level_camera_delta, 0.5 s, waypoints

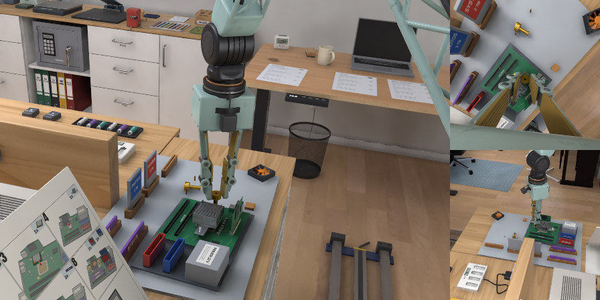R 21 584 963, 0 100 0, 97 0 26, 26. Base. Camera 682, 3 45 89, 100 -7 0

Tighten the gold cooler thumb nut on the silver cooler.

R500500500500526500474 B500500500
